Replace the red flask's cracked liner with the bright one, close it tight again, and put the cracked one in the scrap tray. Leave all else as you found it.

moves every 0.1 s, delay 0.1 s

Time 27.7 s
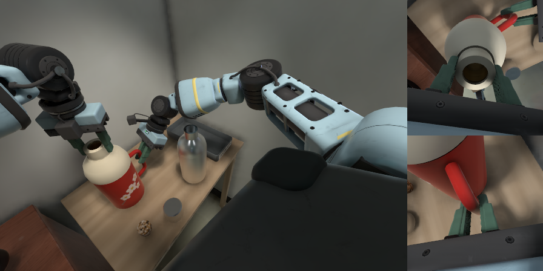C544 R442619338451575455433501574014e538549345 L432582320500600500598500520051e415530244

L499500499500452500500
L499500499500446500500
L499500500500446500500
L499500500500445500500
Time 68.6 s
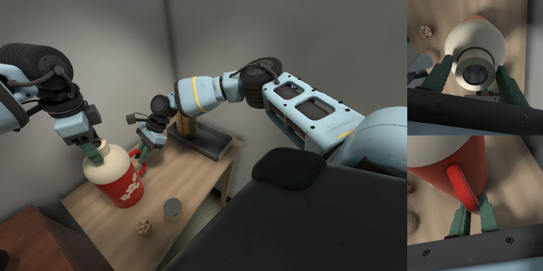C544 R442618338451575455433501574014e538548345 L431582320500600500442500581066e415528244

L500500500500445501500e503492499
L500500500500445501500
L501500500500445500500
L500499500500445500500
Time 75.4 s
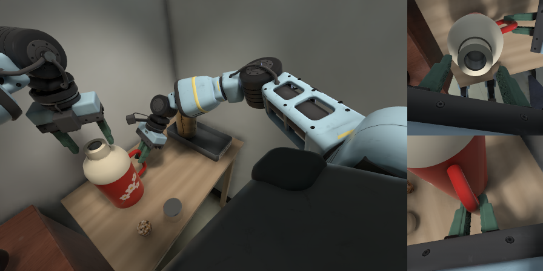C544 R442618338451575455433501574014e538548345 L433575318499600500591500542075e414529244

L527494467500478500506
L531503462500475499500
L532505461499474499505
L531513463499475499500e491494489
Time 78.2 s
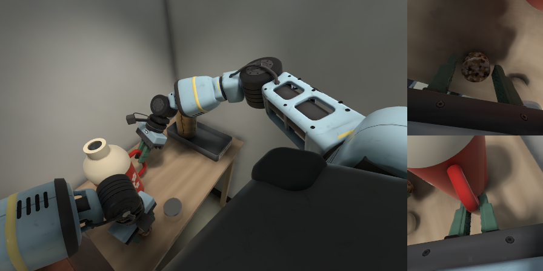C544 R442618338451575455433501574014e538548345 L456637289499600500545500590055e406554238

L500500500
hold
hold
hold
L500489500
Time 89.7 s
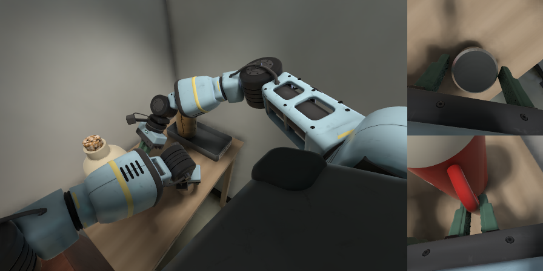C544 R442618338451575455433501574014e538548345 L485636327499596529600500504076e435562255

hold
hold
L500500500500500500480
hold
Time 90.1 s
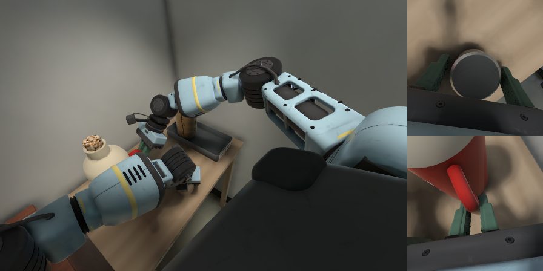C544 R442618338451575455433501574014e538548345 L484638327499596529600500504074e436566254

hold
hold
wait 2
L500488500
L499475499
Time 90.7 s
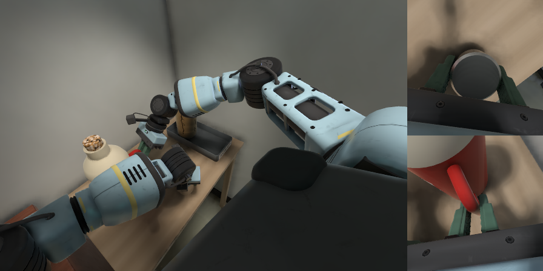C544 R442618338451575455433501574014e538548345 L484638327499596529600500504060e436566254

L497462496
L495453492
L494448491
L493448491
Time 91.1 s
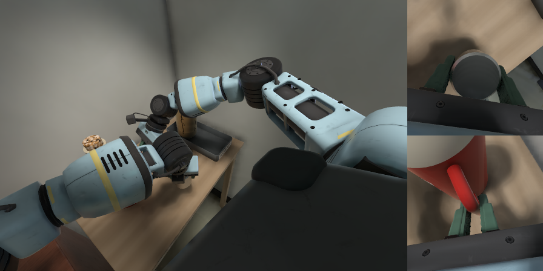C544 R442618338451575455433501574014e538548345 L483620325499595530600500504060e431557254

L493448491
L494448491
L494449492
L494448492
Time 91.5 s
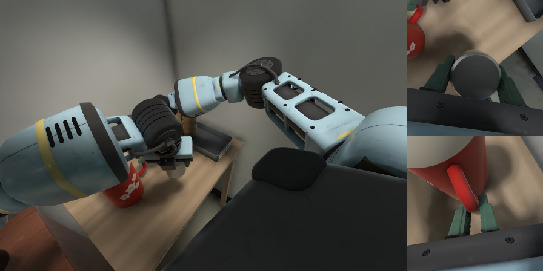C544 R442618338451575455433501574014e538548345 L480597321499596530600500504060e425544252

L492448491
L489449492
L481452494
L472458497
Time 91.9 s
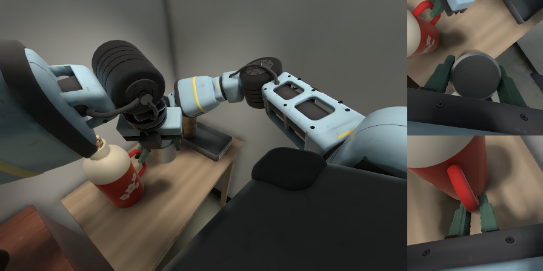C544 R442618338451575455433501574014e538548345 L476574317499596530600500504060e421532249

L461469500
L453480504
L449491506
L448497508500499501500
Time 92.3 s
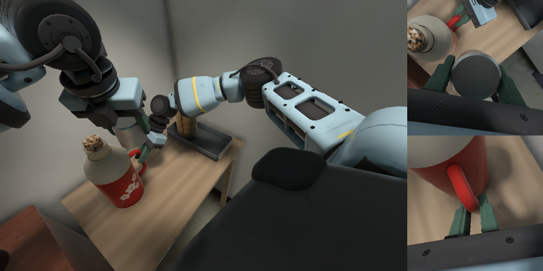C544 R442618338451575455433501574014e538548345 L458562318499596529600500504060e414527243

L448500508
L450503508
L461513506
L476522504
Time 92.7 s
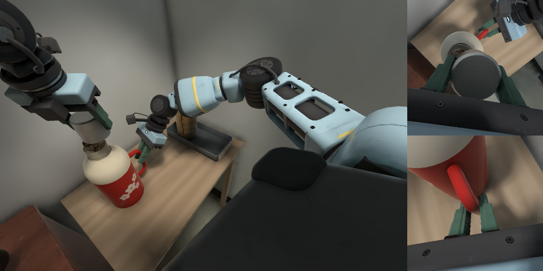C544 R442618338451575455433501574014e538548345 L436563321498596529600500505060e407528237

L489522502500500500500
L498516500
L500509499
hold
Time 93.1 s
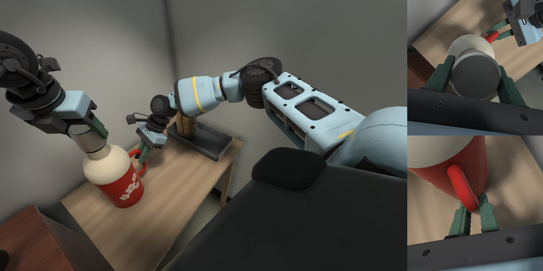C544 R442618338451575455433501574014e538548345 L431571322499596529600500505060e404534236

hold
L501500500
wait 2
L500501500
L499503500
L499504500
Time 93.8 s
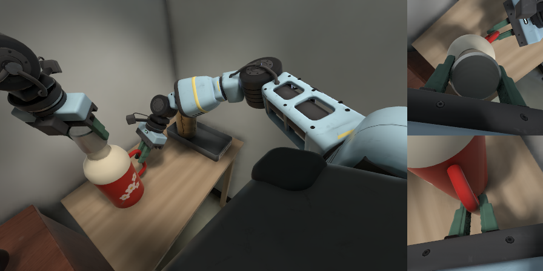C544 R442618338451575455433501574014e538548345 L431572322499596529600500505060e404534236

L500505500
hold
hold
hold
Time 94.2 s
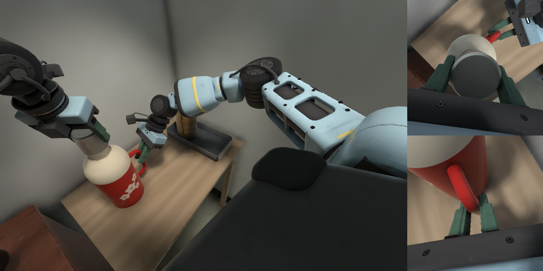C544 R442618338451575455433501574014e538548345 L431574322499596529600500505060e404535236

L500506499
L500512499
L500514500
L500512500500500500521
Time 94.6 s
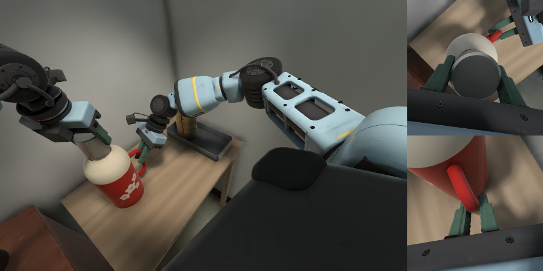C544 R442618338451575455433501574014e538548345 L431577322499596529600500505060e403536235

L500508500
L500503500
hold
hold
hold
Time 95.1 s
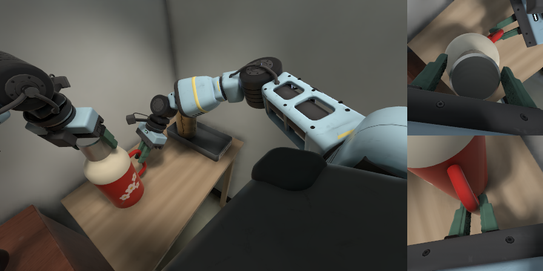C544 R442618338451575455433501574014e538548345 L431580322499596529600500505081e403538235

R500500500500500501532 L500489500500500500505
L500477499500500500515
L500463498
L500456494500500500503
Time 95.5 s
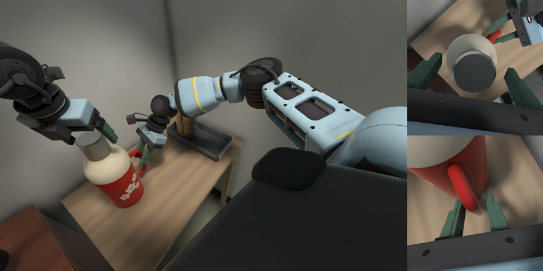C544 R442618338451575455433500574038e538548345 L431573322499596529600500505096e403536235

L500460479
R501499500 L499472463
R504492503 L498482454
R509484509 L499489452
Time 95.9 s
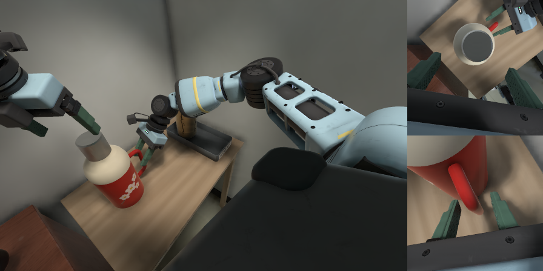C544 R443618338451575455433500574046e538548345 L431558311499596530600500505099e400528230

R516473515 L499493460
R521465518500500500507 L500496472
R520459518 L500498486
R517456515500499499510
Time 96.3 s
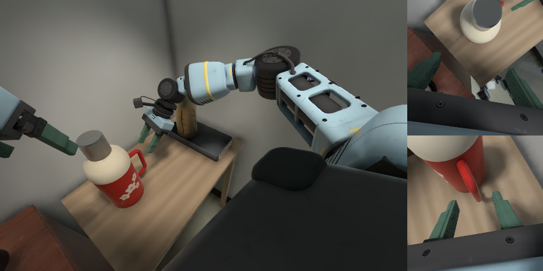C544 R450605345450575456433500574053e545542346 L430555295499595530600500505099e392527218

R513454513 L500501500
R511456511500500500504 L500501500
R509464508
R506476505
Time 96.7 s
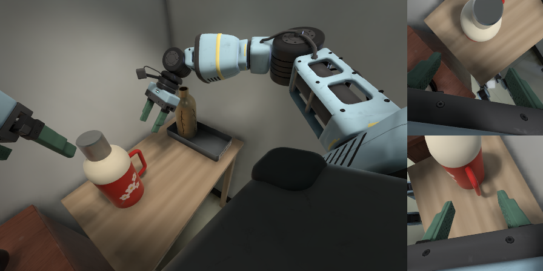C544 R456586351451575456433500574066e552533346 L430555295499596529600500505099e392527217

R503487503
hold
hold
hold
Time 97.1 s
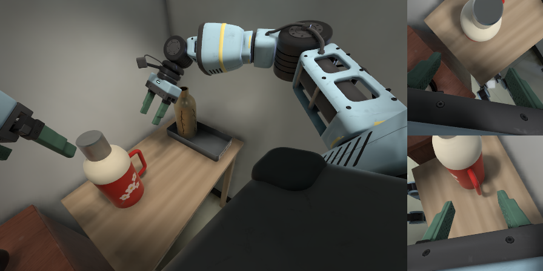C544 R457581352451575456433500574066e554530345 L430555295499596529600500505099e392527217

hold
hold
hold
hold
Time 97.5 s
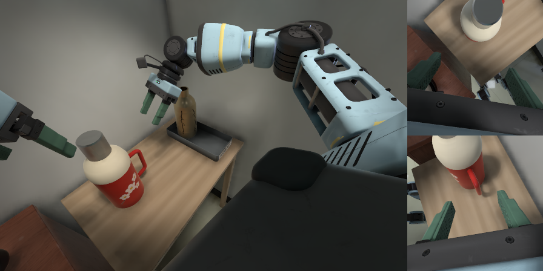C544 R457581352451575456433500574066e554530345 L430555295499596529600500505099e392527217

hold
hold
hold
hold
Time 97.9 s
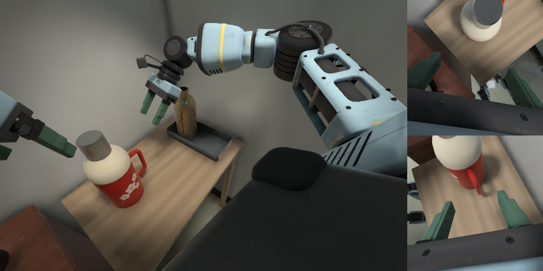C544 R457581352451575456433500574066e554530345 L430555295499596529600500505099e392527217

done
